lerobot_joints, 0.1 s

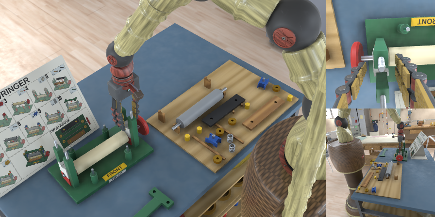R joints -14 33 32 81 2 33 16, 625 158 986, 0 2 -100, 6 100 2, 52. Torso joints 411. Base. Camera -245 782 2110, 52 -47 -71, -70 -71 -4
{"j1.pos": -14.3, "j2.pos": 32.6, "j3.pos": 32.3, "j4.pos": 81.1, "j5.pos": 1.9, "j6.pos": 33.3, "j7.pos": 16.0, "grip.pos": 39, "t1.pos": 410.6, "forward.pos": 0.0, "left.pos": 0.0, "turn_left.pos": 0.0}

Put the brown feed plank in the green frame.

{"j1.pos": -14.3, "j2.pos": 28.5, "j3.pos": 30.7, "j4.pos": 82.9, "j5.pos": 1.7, "j6.pos": 37.3, "j7.pos": 16.2, "grip.pos": 39, "t1.pos": 410.7, "forward.pos": -0.1, "left.pos": -0.1, "turn_left.pos": 0.0}
